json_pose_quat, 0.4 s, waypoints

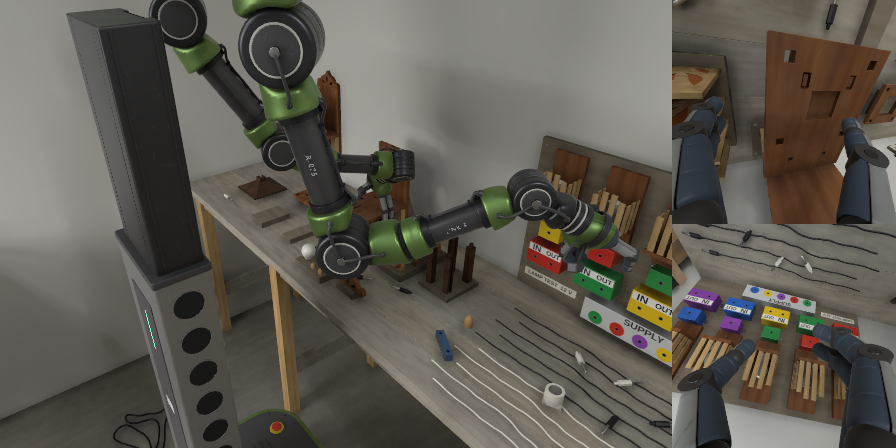R 539 -581 1155, 60 -6 -79, -22 95 -24, 63, tips 0 -41 145, 12 39 146, -12 39 146. L 573 140 957, 4 28 -96, -1 96 28, 126, tips 0 75 146, 12 -73 147, -12 -73 147. Base. Camera -332 -938 1711, 50 71 -50, 81 -59 -3
{"right": {"position": [0.539, -0.581, 1.155], "rotation": [0.310, -0.143, 0.936, -0.080], "gripper": 0.063, "thumb": [0.000, -0.041, 0.145], "index": [0.012, 0.039, 0.146], "middle": [-0.012, 0.039, 0.146]}, "left": {"position": [0.573, 0.140, 0.957], "rotation": [0.021, -0.003, 0.989, 0.143], "gripper": 0.126, "thumb": [0.000, 0.075, 0.146], "index": [0.012, -0.073, 0.147], "middle": [-0.012, -0.073, 0.147]}, "base": [0.000, 0.000, 0.000]}

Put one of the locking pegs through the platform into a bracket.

{"right": {"thumb": [0.000, -0.040, 0.146], "index": [0.012, 0.040, 0.147], "middle": [-0.012, 0.040, 0.147]}, "left": {"position": [0.518, 0.132, 0.970], "rotation": [0.014, 0.066, 0.993, 0.097], "gripper": 0.104, "thumb": [0.000, 0.060, 0.145], "index": [0.012, -0.059, 0.146], "middle": [-0.012, -0.058, 0.146]}}
